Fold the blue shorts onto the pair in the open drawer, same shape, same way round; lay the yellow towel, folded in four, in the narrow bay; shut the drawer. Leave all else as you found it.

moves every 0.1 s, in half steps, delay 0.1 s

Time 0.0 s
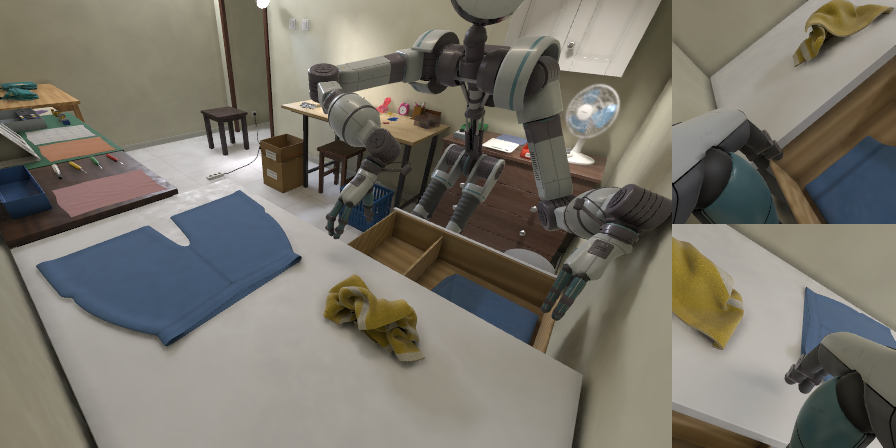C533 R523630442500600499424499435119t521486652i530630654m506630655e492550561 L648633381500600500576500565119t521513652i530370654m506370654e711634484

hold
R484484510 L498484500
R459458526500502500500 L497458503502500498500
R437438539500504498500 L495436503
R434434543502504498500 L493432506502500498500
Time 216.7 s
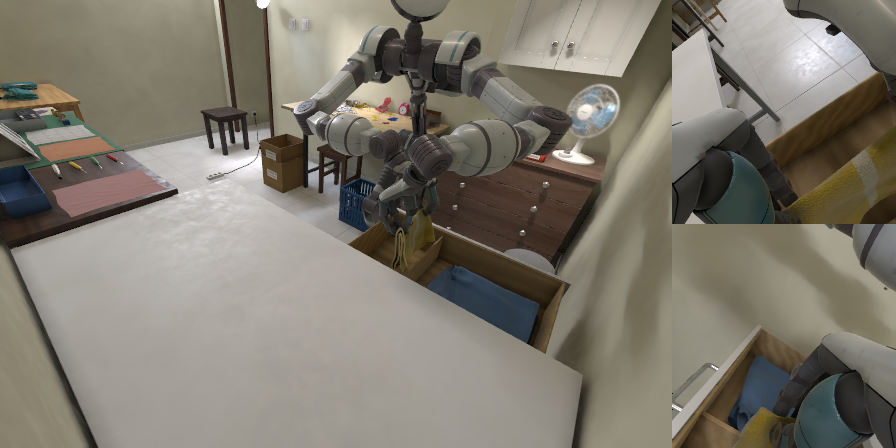C533 R583630471521596482574472438005t524551651i530576654m506577654e478587580 L557630440521596483574473438005t522463653i528438655m505438655e661561479

R504552501494500491500 L501548496492500490500
R504552499492500490500m500491497 L501548496492502492500
R504550501492500492500 L501546496492502492500
R504532501495500495500 L500530498
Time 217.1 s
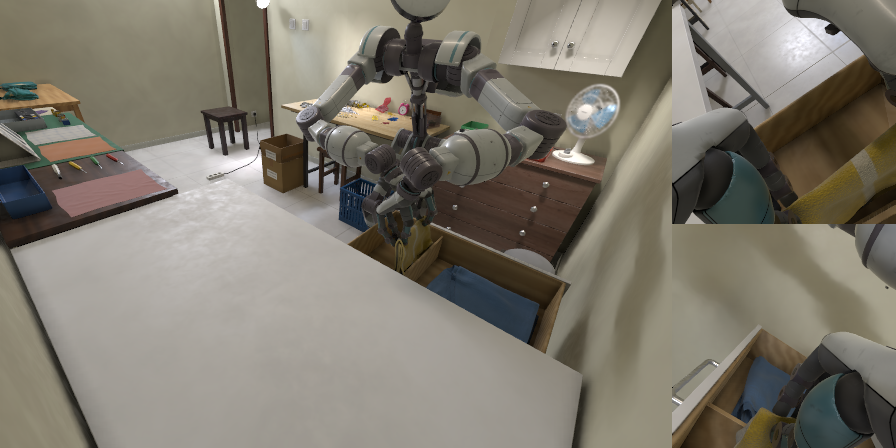C533 R584640470527594477572465440005t523551651i530576654m505577654e480596585 L558640439527594478571465439004t522463653i528438655m505438655e659564480

hold
R503502503 L500500498498500500500
hold
hold
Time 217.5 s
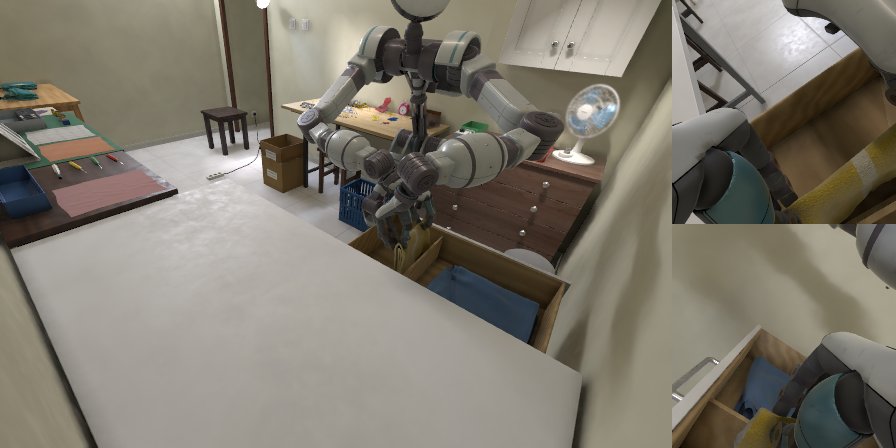C533 R584642470528593476571463441005t523551651i530576654m505577655e481599587 L558643439528593476571463440004t522463653i528438654m505438655e658566480

hold
hold
hold
hold
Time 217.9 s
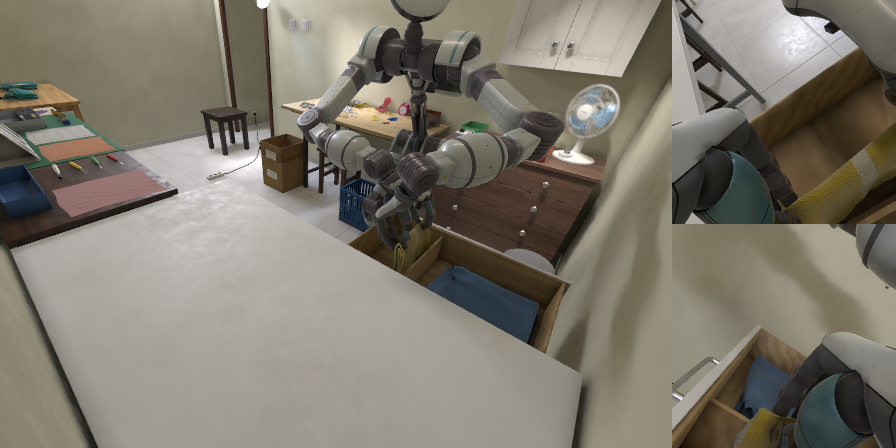C533 R584642470528593476571463441005t523551651i530576654m505577655e481599587 L558643439528593476571463440004t522463653i528438654m505438655e658566480

hold
hold
hold
hold
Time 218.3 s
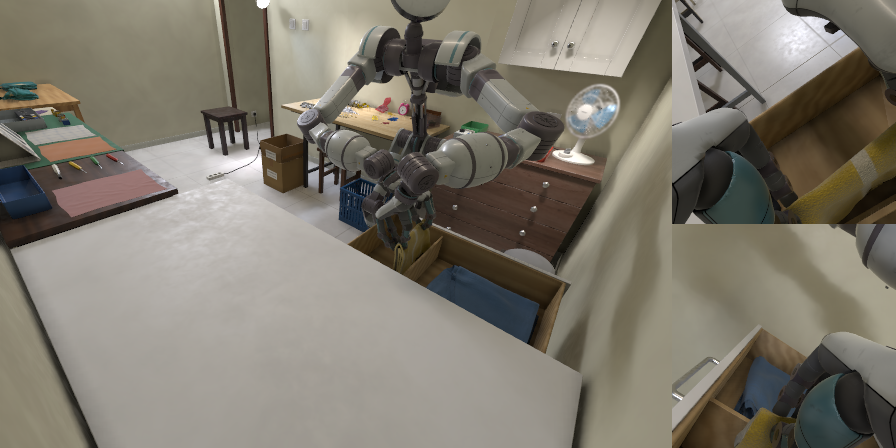C533 R584642470528593476571463441005t523551651i530576654m505577655e481599587 L558643439528593476571463440004t522463653i528438654m505438655e658566480

hold
hold
hold
hold
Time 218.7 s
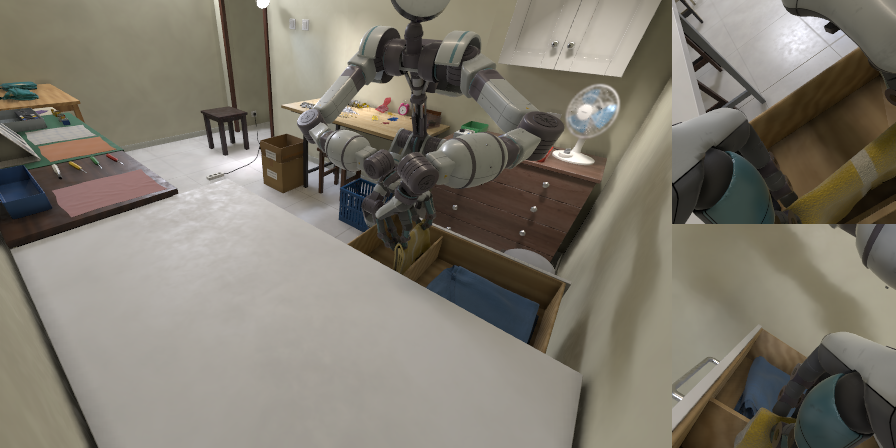C533 R584642470528593476571463441005t523551651i530576654m505577655e481599587 L558643439528593476571463440004t522463653i528438654m505438655e658566480

hold
hold
hold
hold
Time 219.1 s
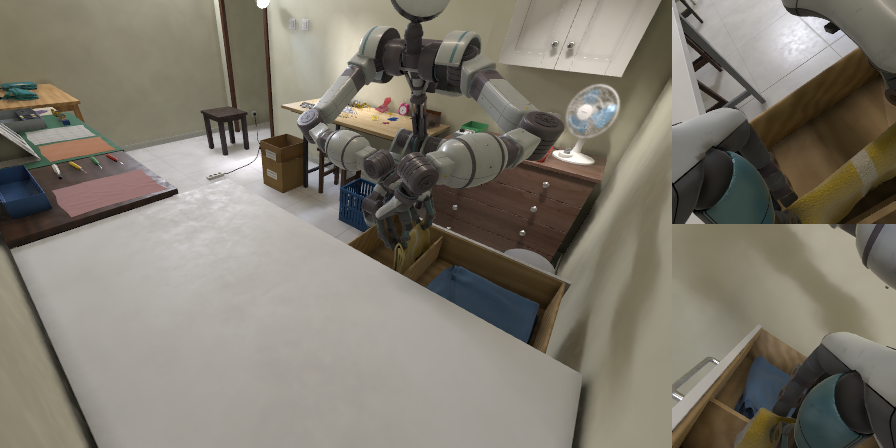C533 R584642470528593476571463441005t523551651i530576654m505577655e481599587 L558643439528593476571463440004t522463653i528438654m505438655e658566480

hold
R501514504e498504502 L498510498
R501526504e501508504 L496522499e494504499
R499534504e504512507 L496532499e492506500
R498532502e506512507 L494530499
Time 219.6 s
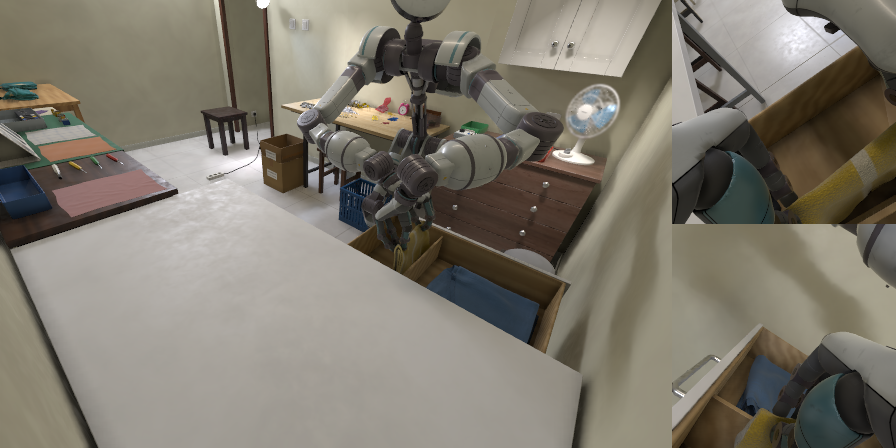C533 R584645470528593476571463441005t523551651i530576654m505577655e481599587 L558645439529593476571463440004t522463653i528438654m505438655e657567480

R499534504e506514509 L496530501
R499532506e506514507 L494528501
R496528509502500502500e501506506 L493526504501500504500
R492526510505500505500 L489524506503500505500
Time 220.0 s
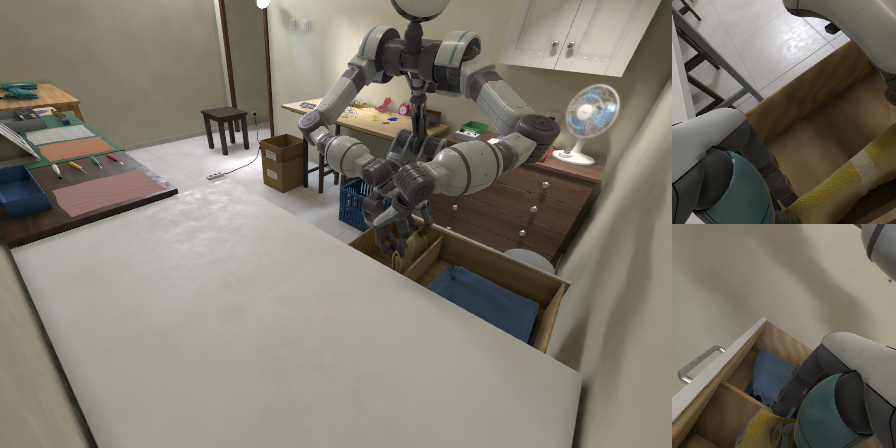C533 R583651470528593476571463441005t523551651i530576654m505577655e482602588 L558651440529593476571463440004t522463653i528438654m505438655e656569480

R490524512506500507500 L487522507506500507500
R490524512506500507500 L487522507506500509500
R490524512506500507500 L487522507506500509500
R490524512508500508500 L487520507504500507500
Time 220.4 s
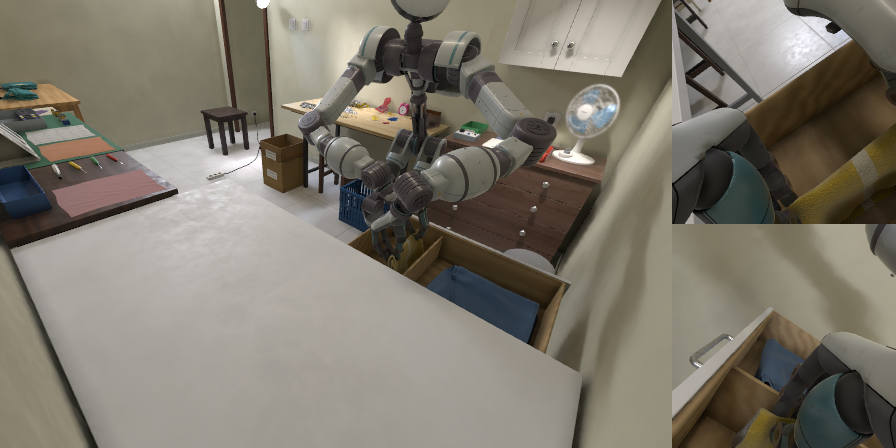C533 R581656472524595479573468439005t523551651i530576654m505577655e481601589 L555656442524595480573468439004t522463653i528438655m505438655e655571481

R490524512508500508500 L486522509506500507500
R490524512508500508500 L485520507506500509500
R490524512508500510500 L487522507509502512500
R492522510511500514500 L489520506509502514500
